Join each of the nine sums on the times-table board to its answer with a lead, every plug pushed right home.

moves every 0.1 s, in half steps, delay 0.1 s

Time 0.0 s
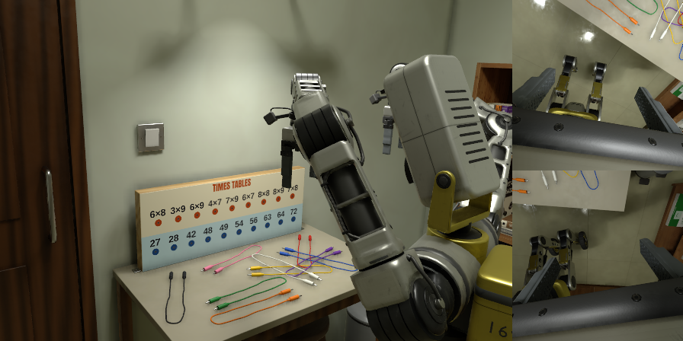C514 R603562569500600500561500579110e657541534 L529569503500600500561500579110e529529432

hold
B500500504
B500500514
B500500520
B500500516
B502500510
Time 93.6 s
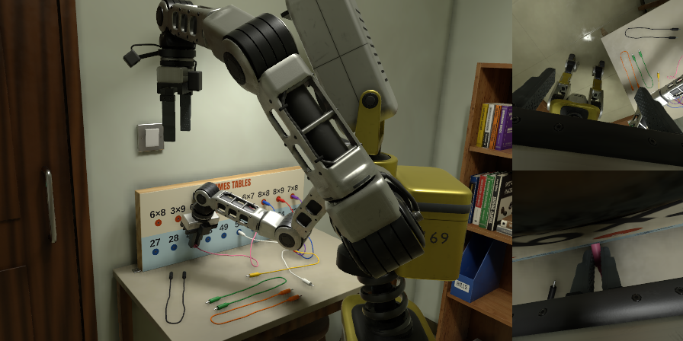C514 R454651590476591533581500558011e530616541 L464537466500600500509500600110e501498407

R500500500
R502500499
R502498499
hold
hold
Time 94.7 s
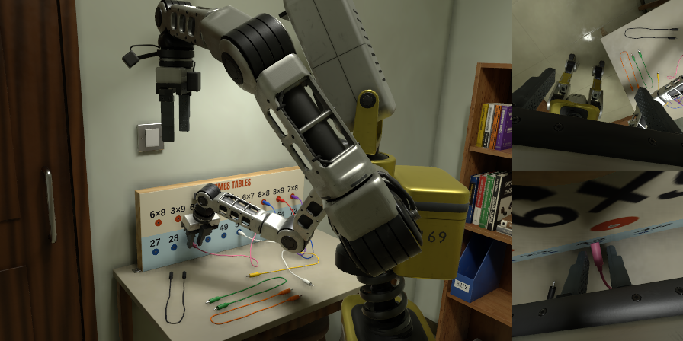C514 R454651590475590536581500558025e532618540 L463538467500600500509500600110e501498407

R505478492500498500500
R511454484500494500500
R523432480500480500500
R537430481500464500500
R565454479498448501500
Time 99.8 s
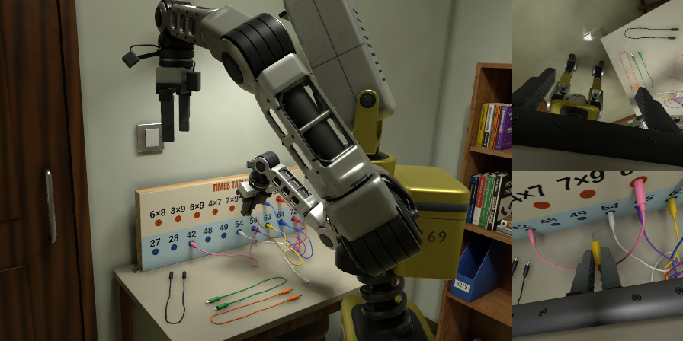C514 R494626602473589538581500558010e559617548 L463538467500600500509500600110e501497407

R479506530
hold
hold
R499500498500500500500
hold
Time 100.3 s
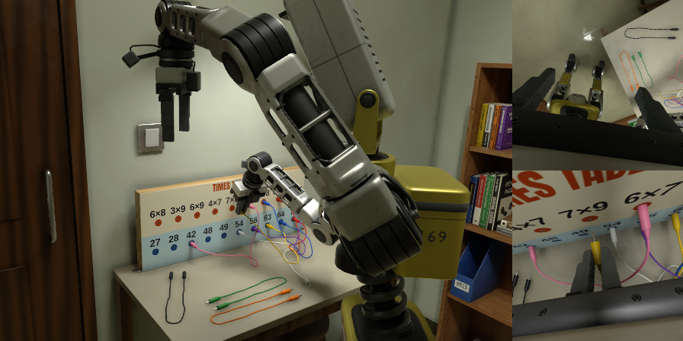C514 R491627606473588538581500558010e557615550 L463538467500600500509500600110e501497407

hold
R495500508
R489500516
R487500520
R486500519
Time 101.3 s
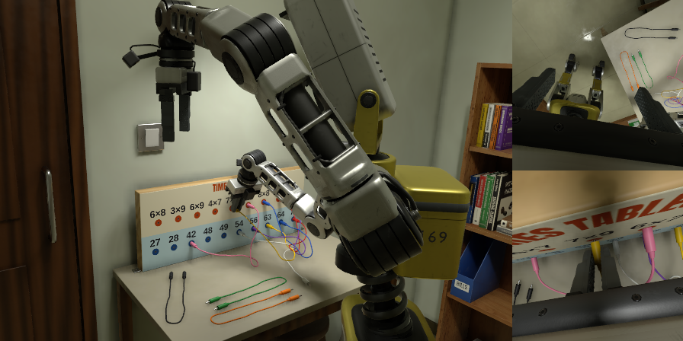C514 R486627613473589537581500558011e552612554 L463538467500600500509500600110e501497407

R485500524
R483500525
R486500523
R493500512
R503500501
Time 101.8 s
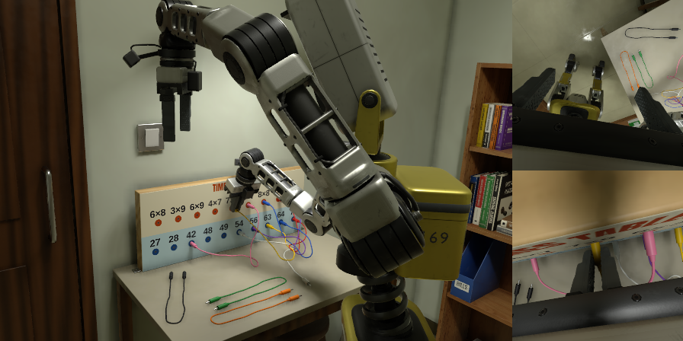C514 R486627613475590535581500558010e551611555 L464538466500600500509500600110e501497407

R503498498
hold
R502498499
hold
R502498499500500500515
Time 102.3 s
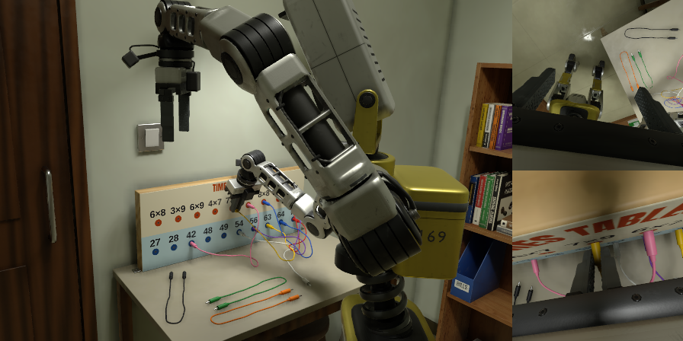C514 R486627613473589537581500558010e552612554 L463538467500600500508500600110e501497408

hold
hold
hold
hold
hold
R507480488
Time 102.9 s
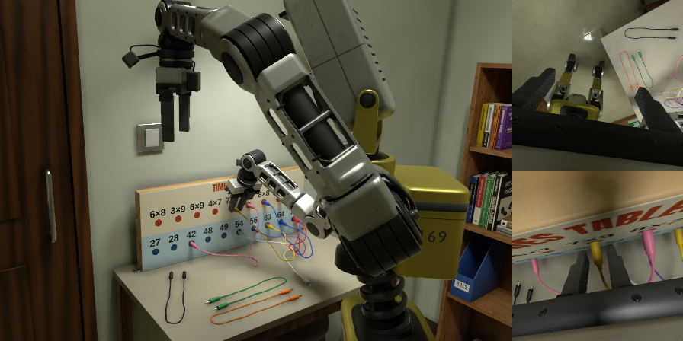C514 R487627613473589537581500558025e552612554 L463538467500600500509500600110e501497407

R516462473500496500500
R524456449500480500500
R526466426500464500500
R513496410500450500500
R498526401500440500500
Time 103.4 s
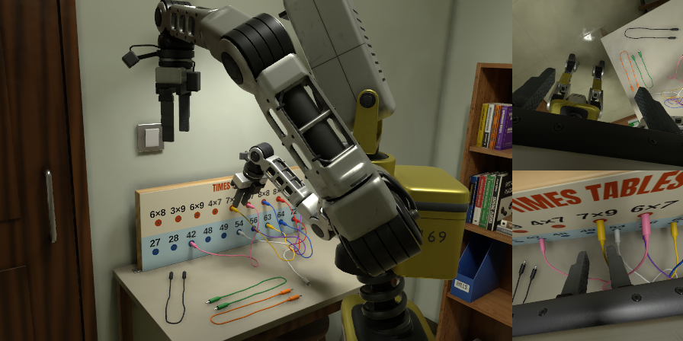C514 R491619600466588533569500572025e559615550 L463538467500600500509500600110e501498407

R487544399500436500500
R484548398500436500500
R484550398499436498500
R484550398499436498500
R485550400498436501500
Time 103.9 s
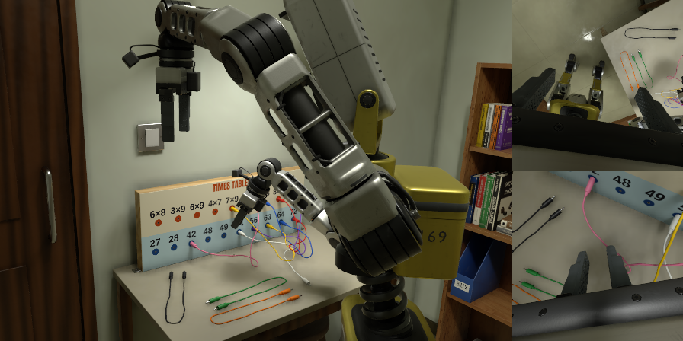C514 R488630573455589509518499598025e570619542 L463538467500600500509500600110e501498407

R487550399498436501500
R490550399498436501500
R490550399500438500500
R489554402500438500500
R488554408500442500500e489504498
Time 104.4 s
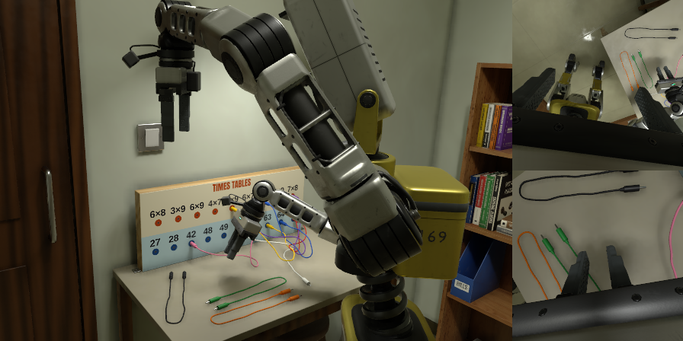C514 R484644546457588482460500592025e574619540 L463538467500600500509500600110e501497407

R485550429500458500500
R486544452500476500500
R492526477500488500500
hold
hold
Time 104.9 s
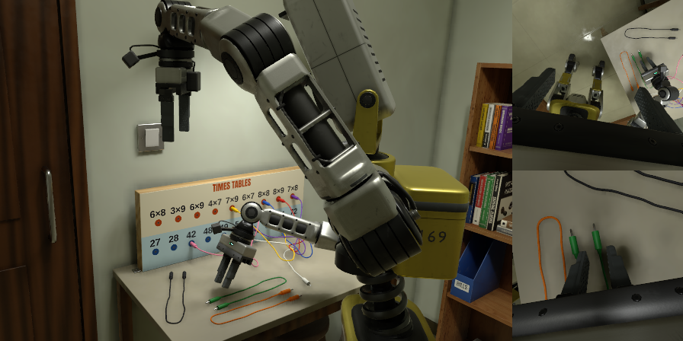C514 R481655532464589471436500577025e571620539 L463538467500600500509500600110e501497407

hold
hold
R495514496
R487530491498502501500
R484540486
R484540486500500500500
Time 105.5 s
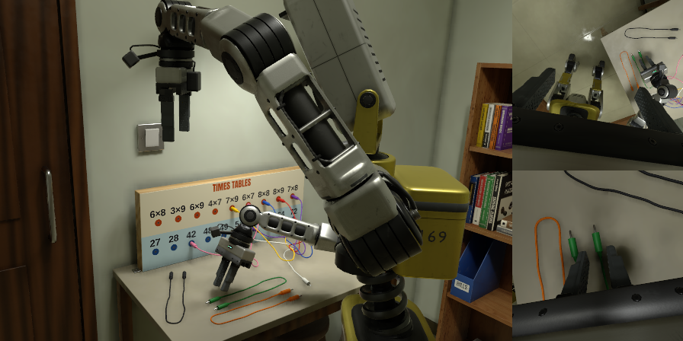C514 R479659531464588470437500577025e570622537 L463538467500600500509500600110e501497407

R488530489
R491520494
R496510498
hold
R499504498500500500474
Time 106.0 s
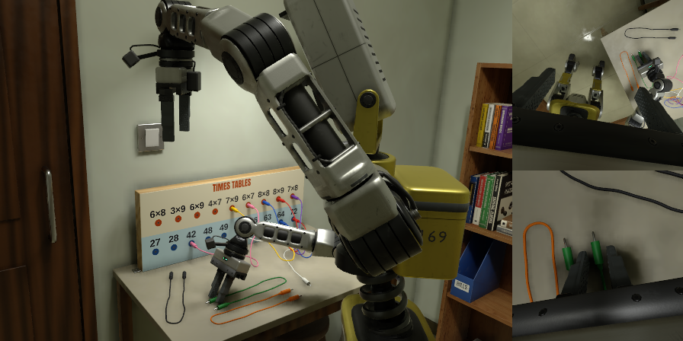C514 R477664529464588470436500577026e568622536 L463538467500600500509500600110e501497407

hold
hold
hold
hold
hold
R499480503500502500500
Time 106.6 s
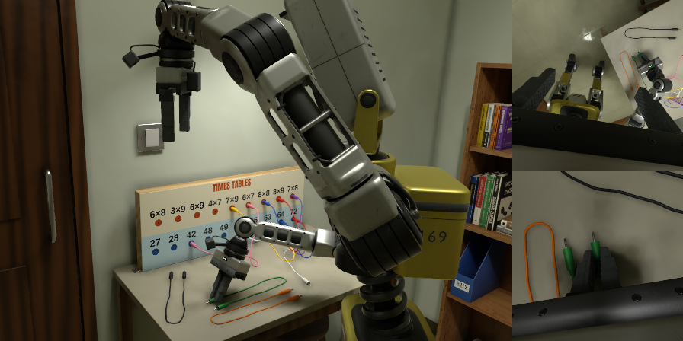C514 R477664529464588470436500577010e568623536 L463538467500600500509500600110e501497407

R499456510500506500500
R496434531500522500500e496498505
R494426554500538500500
R495430573500552500500
R496440581500558500500
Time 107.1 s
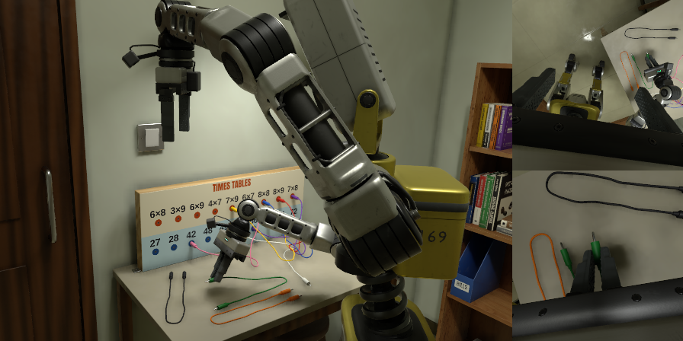C514 R476648539457588480458500591010e567622537 L463538467500600500509500600110e501497407

R496448586500562500500
R494452587500562500500
R497454588500562500500e468504502
R498454589500562500500
R499456587500562500500
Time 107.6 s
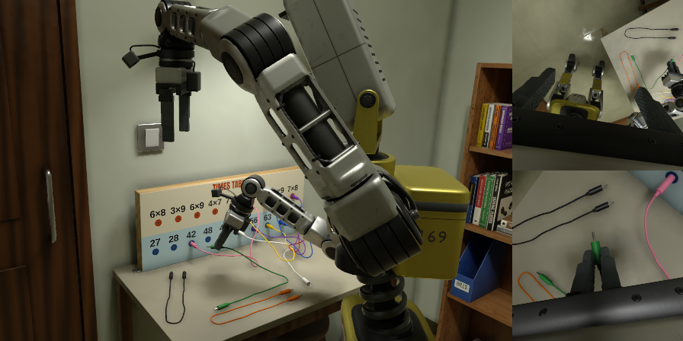C514 R476635563453588506514501599010e560622538 L463538467500600500509500600110e501498407

R500460585502562499500
R500470581502562499500
R501488575500562500500
R499524560500560500500
R498562544500554500500
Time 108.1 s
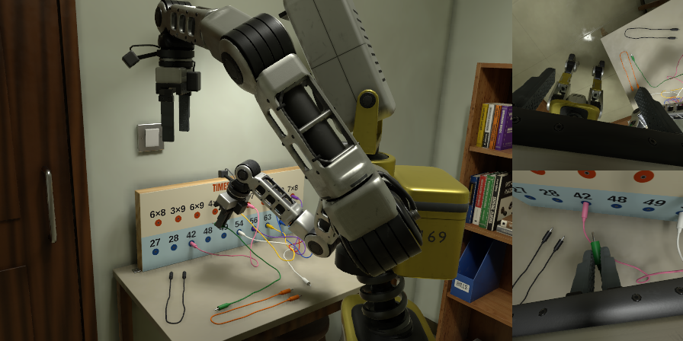C514 R476631583465589530566501575010e550621541 L463538467500600500509500600110e501498407

R493584533503542501500
R486588530503528501500
R481572529500514500500
R479548526
R486522516500500500500
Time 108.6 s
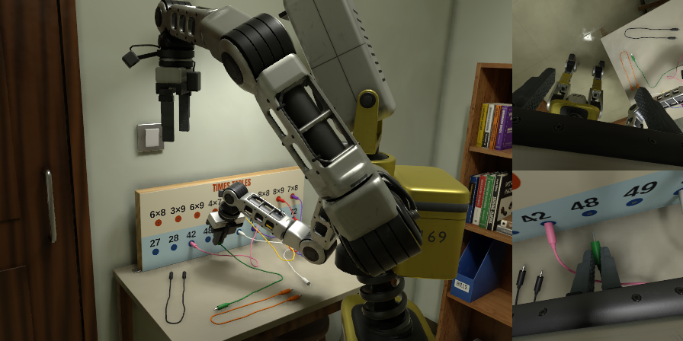C514 R472650592473589538581500558010e547623536 L463538467500600500509500600110e501498407

hold
R500500500
hold
R498502501
R494502506
R490500514
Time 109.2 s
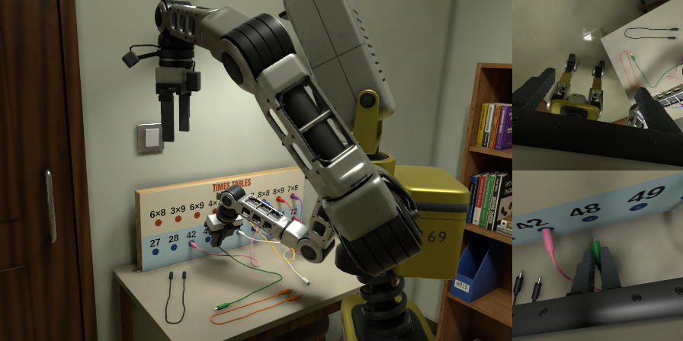C514 R472651593473588538581500558010e546623537 L463538467500600500509500600110e501498407

R486500519
R486498519
R488500518
R488500518
R488500518
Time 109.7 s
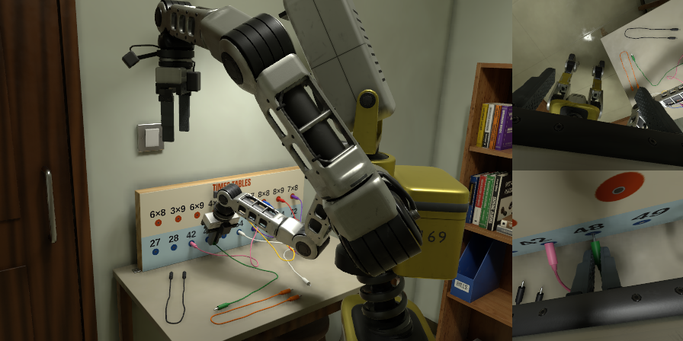C514 R468651597473589538581500558010e542621539 L463538467500600500509500600110e501498407

R486500519
R482500524
R481500526
R483498525
R485498521
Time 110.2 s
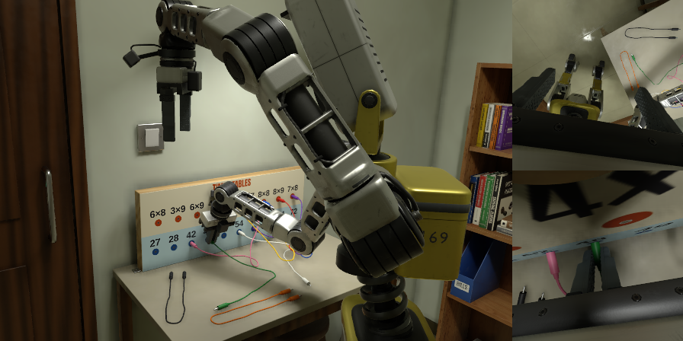C514 R467651599475590535581500558010e539619541 L464537466500600500509500600110e501498407

R494498509
R501498497
R504498495
hold
hold
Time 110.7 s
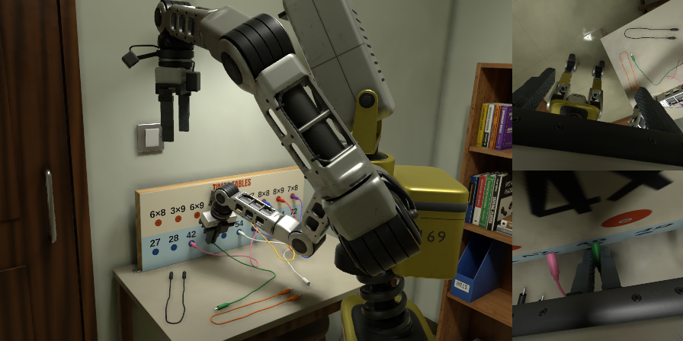C514 R467651599473588538581500558010e541620540 L463538467500600500508500600110e501498408

hold
R502498496500500500516
hold
hold
hold
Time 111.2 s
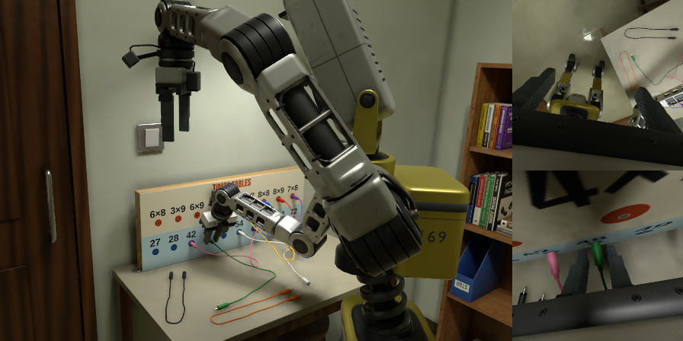C514 R467651599472588538581500558026e541620540 L463538467500600500509500600110e501498407

hold
hold
R506478491
R511452484500494500500
R509420485500482500500
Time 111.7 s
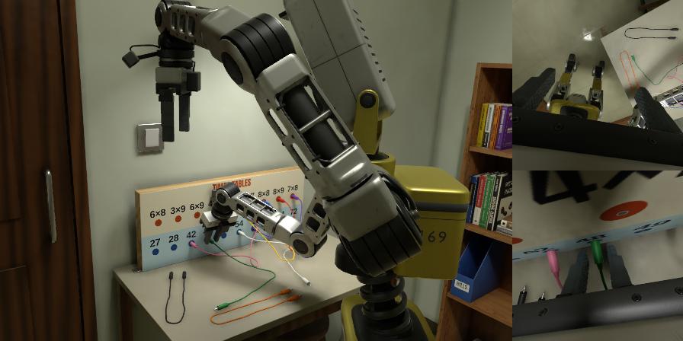C514 R468648598472588538581500559026e542620540 L463538467500600500509500600110e501498407

R507402486500468500500
R515412486500452500500
R527440483499440498500
R538470478499434498500
R546492475500434500500
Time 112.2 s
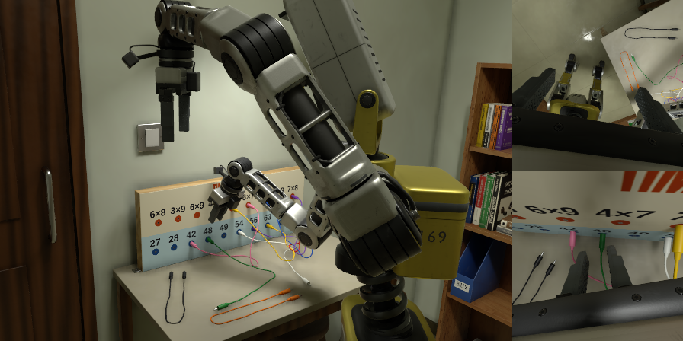C514 R473628593460588524552500586026e549616548 L463538467500600500509500600110e501498407

R550506475500434500500
R555514474500434500500
R556520473500436500500
R558524472500436500500
R559524474499434498500e542494499
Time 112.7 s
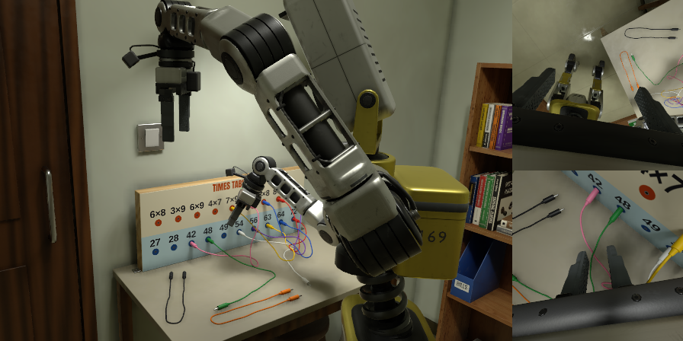C514 R487630586453588497494500600026e566615549 L463538467500600500509500600110e501498407

R560524475499434498500e549482509
R559524474500434500500e560468519
R562524474500434500500e564456525
R562522474500434500500e552458521
R565522475500436500500e546456520
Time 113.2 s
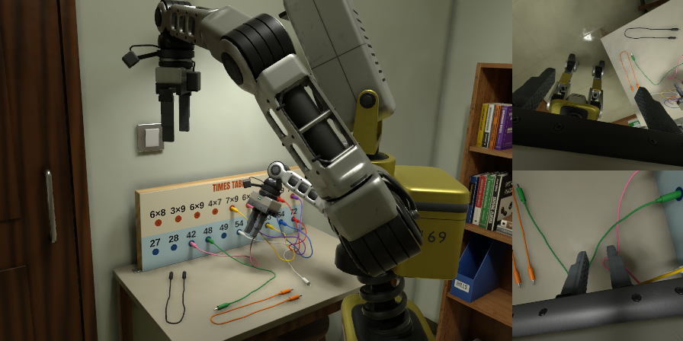C514 R503637579463588471438500578026e580607553 L463538467500600500509500600110e501498407

R565524475500436500500e539458520
R566524477499434498500e536452522
R564522478499434498500e526458519
R565522479500434500500
R567524478500434500500
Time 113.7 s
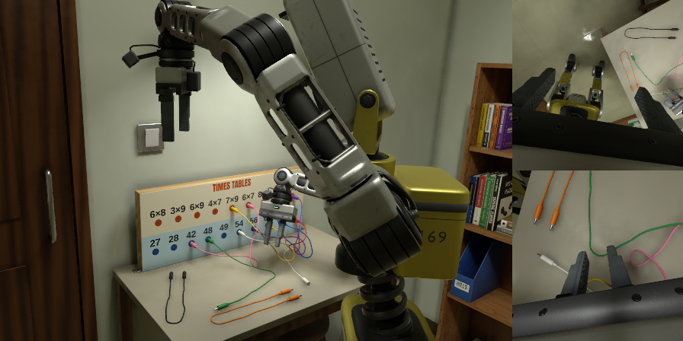C514 R520643572487588455404500529026e589596557 L463538467500600500509500600110e501498407

R567526478500434500500
R567528478500436500500
R565532479500438500500
R554536480500450500500
R539534479500466500500
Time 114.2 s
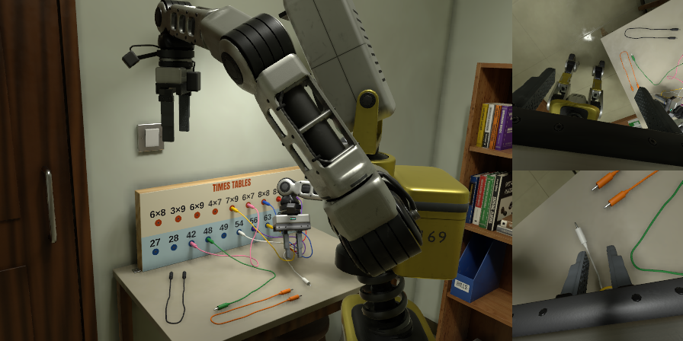C514 R538651566514588455404500471026e594592557 L463538467500600500509500600110e501498407

R520522487500482500500
hold
hold
hold
R503514493
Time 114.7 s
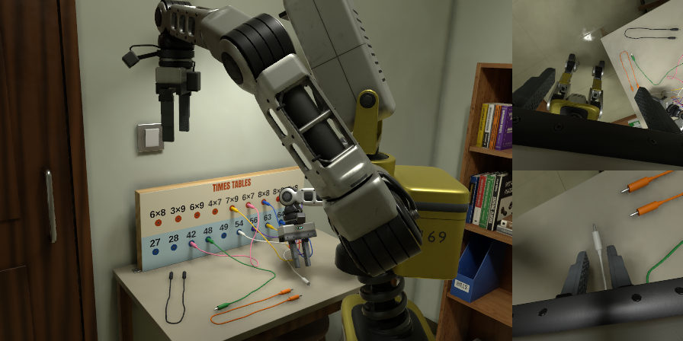C514 R542654564519588457408500460026e595592556 L463538467500600500509500600110e501498407

R507530486
R509540480
R509540480
R507532486
R503520491
